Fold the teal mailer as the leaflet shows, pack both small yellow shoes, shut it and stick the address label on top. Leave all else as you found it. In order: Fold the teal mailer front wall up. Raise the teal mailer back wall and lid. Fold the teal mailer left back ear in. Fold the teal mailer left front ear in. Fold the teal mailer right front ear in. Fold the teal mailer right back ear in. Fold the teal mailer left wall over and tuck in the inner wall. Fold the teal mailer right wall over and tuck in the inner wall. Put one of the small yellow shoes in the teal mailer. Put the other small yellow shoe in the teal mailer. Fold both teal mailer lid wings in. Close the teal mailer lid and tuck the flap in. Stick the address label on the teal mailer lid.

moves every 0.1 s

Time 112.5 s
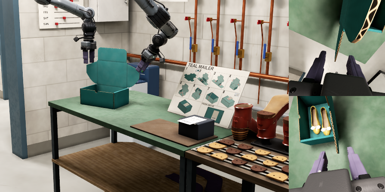C512 R492594843450583526550503587042e514513757 L414591890499600498448498415047e355488865

R490517505499501500500 L500520499499499500500
R494510504 L500512500
R498503501500500500500
R500500500
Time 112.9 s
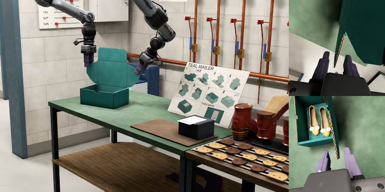C512 R490598844450583526550503586033e512515759 L414595889499600497448497414033e357491864

R500500500500500500467 L500500500500500500467
hold
hold
hold
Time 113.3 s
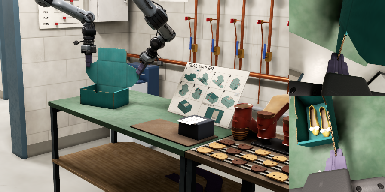C512 R490598844450583526550503586002e512515759 L414595889499600497448497414002e357491864

hold
hold
R495500494501510499500 L498500494502490499500
R490501488503520499500 L495500487503480499500e478505501
R485502483503524499500 L493501481503475498500e476507500
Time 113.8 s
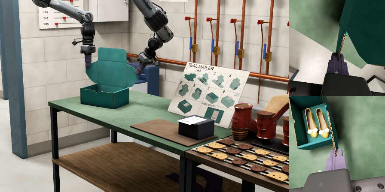C512 R489598842456583535563500578002e511517748 L413595887500600500462500408002e352492864

R484501485504526499500 L495501481503474497500
R483502487504527499500 L497502482503474497500
R482502488504527499500e469511454 L498502481502473496500
R481503490505526500500 L500502481502473496500
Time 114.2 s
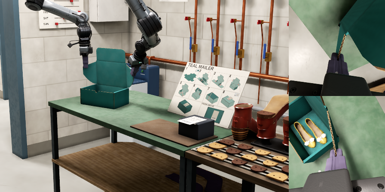C512 R482598836477581554589495546002e501522725 L411596879503600505502505400002e342497862

R481503492505526500500 L501503481502474496500
R481503494505526501500 L503503481502474495500
R480503495505526501500 L504503482502474495500
R480503497505526501500 L506503484501474495500
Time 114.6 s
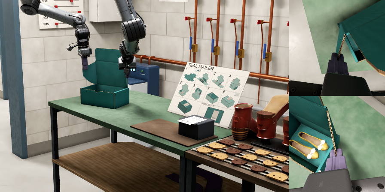C512 R474599833501577564600493506002e483526713 L411597871506599511542507409002e337503858

R481503499505526502500 L508503485500474495500
R482503502504526502500 L509503486500474495500e500511491
R482502503504526503500 L509503487500474495500
R482503504505526503500 L510503488500475495500
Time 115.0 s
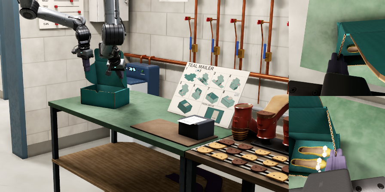C512 R466601833525573564594497466002e460531714 L415598865508599514575503434002e337508853

R483504504506525502500 L510505488501476493500
R485510500511519498500 L505510487507482490500
R488515494516511494500 L500515486514489488500e472504492
R492517489517503491500 L495517486516497489500e476492504
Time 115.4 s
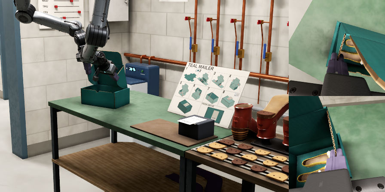C512 R460605833546560566580504441002e444533721 L418602859516595528590497457002e331513848

R496517491514498489500 L493517490516502491500e489487511
R498517493514496488500 L492518493516505492500
R499517493513495488500 L491519493517506494500
R500517493513495488500 L491518494517506495519
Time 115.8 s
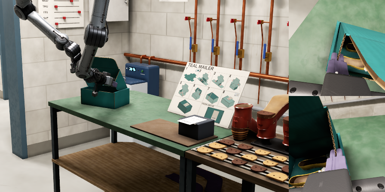C512 R459613829550535579584503446002e443534725 L414609855529582550588498452002e332508853

R500511496508496492500 L494512498511505497500
hold
R500500500500500499500 L499501501501501500500
hold
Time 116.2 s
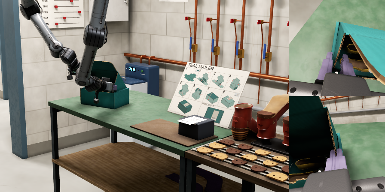C512 R459615828549526583586500449002e441534730 L413612855534575556586500449021e338508853

hold
R500500500
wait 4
L500500501
hold
hold
hold
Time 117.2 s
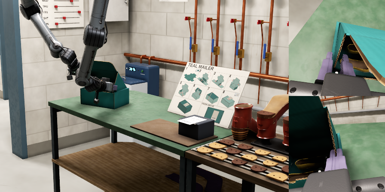C512 R459616828549526583586500449002e441534730 L413613855534575556586500449021e338508853

L493488492500501501500e491496502
L486476485500504501515e480492505
L476477494500517502500e462481510
L470481507500530502531e444468511
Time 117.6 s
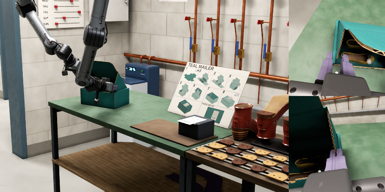C512 R459615827550526583586499449002e441535730 L407605851539576552579502439021e329504856

L468480516499538502500e434459506
L473479517499542503530e437457500
L488473518499543503500e453461499
L504467516498541502509e477466505
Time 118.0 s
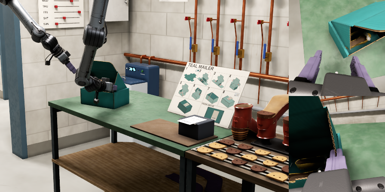C512 R459616828550526583586500449002e441534730 L397595859558579521530503405065e303486857

L517463516498538502500
L525463514499534503507
L533467509499530503500
L539473503499528503500
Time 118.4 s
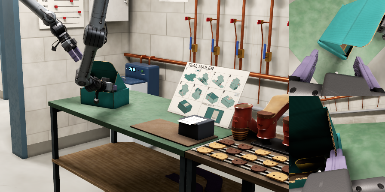C512 R459616828549526583586500449002e441534730 L407580864558581488478502403079e310474865

L544485494499523502500
L546496486499516501500e553498514
L541504482500511501500
L534505485500508501503
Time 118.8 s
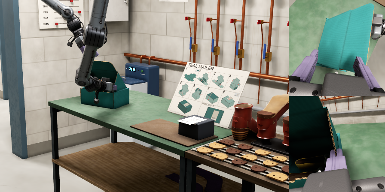C512 R459616828550526583586499449002e441534730 L426576859551582472452500412079e332472872

L518504491
L506501498
hold
hold
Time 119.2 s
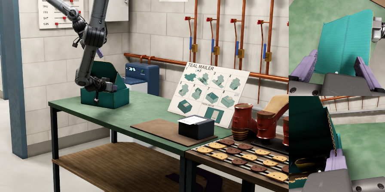C512 R459616828550526583586499449002e441534730 L431577857549582470449500414082e337474872

hold
hold
L495508494500501500500
L491517489
L490521486500501500500
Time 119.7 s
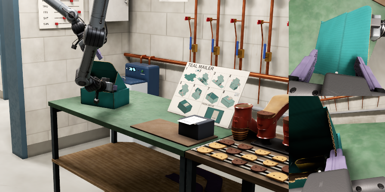C512 R459616828550526583586499449002e441534730 L429581855549582470448500414082e336476871

L491522488
L492525490
L495527492
L499528496
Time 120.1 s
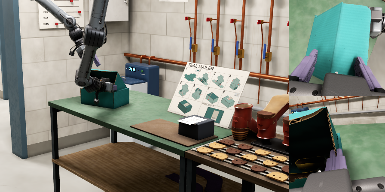C512 R459616828550525583586499449002e441534731 L426591851549582469448500415082e336482869

L504528500e516514495
L508526503e521514495
L511522504501500500497e518515493
L506509500503500499500
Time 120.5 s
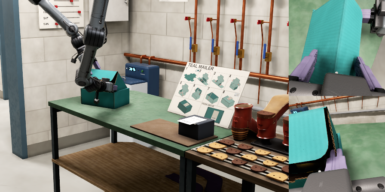C512 R459616828550526583586500449002e441534731 L429601851549582469447499415083e344488866

L499495495505500498500
L497494496504499498500
L499498499
hold
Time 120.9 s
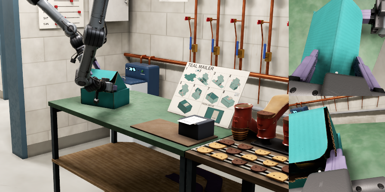C512 R459616828550526583586499448002e441534731 L429600850551582473448504415080e341488867

hold
hold
hold
R500499500501500500519
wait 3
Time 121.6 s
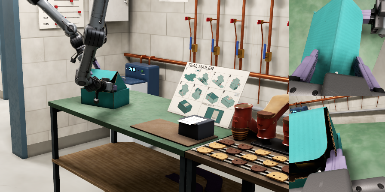C512 R459616828550526583586499448007e441534731 L429600850551582473448504415079e341488867

hold
hold
R497498494
R490495484
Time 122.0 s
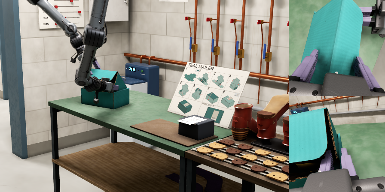C512 R458615827550526583586500448021e440534730 L429599850551582473448504415079e341488867

R493495478501497500490
R505495481503493499500
R516497492503489498486
R517501508501485499500
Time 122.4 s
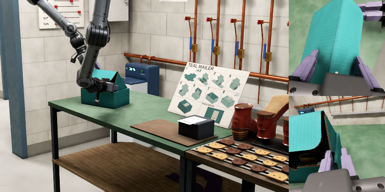C512 R459613819542523588590500457021e447533720 L429600850551582473448504415080e341488867

R516504522499483500479
R512506529497484501500
R506509524497488501500
R501513512499494501500
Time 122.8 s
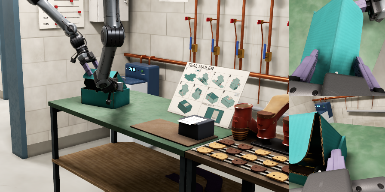C512 R465616830521525594598500478000e463534723 L429599850551582473448504415079e341488867

R499512503
R499506500
hold
hold
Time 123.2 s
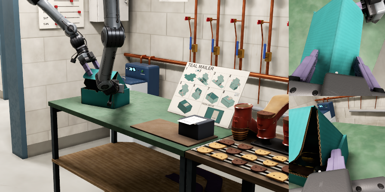C512 R465618831519524595598501480000e462535726 L429600850551582473448504415080e341488867

hold
L503508504501501499500
L505515508502501499500
L506517509501501500500
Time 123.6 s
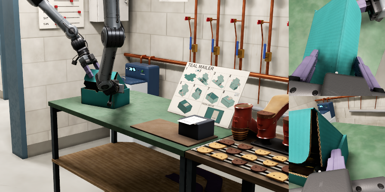C512 R465618831519524595598501480000e462535726 L430604852551582473447505415080e343490866

L505517508500500500500
L503517505504500498500
L500517499508500495500
L496516494509500494500
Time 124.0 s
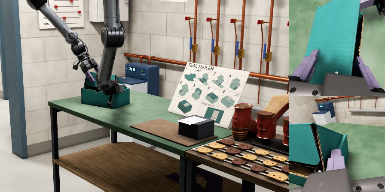C512 R465618831519524595598501480000e462535726 L432610853555581479447514416080e345495863

L493515491508500495500
L494510492
hold
L497503496
hold
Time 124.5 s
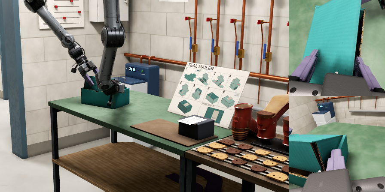C512 R465618831519524595598501480000e462535726 L431613852558580484448521417081e342498861

L497503495498500502513
L495504492492500506500
L494507488485500510500
L494512489483500511500
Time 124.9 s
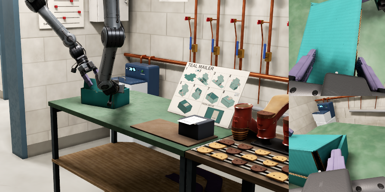C512 R465618831519524595598501480000e462535726 L430614850553581476447509416094e345498861

L496515492486500509500
L497513494492500506500
L498510496496500503500
L498506496498500501500
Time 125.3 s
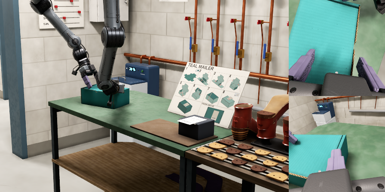C512 R465618831519524595598501480000e462535726 L429619849546582466447494415093e352501858

hold
hold
R502494490 L495488497e495489509
R506483482498500502510 L491474497498497502491e483479516
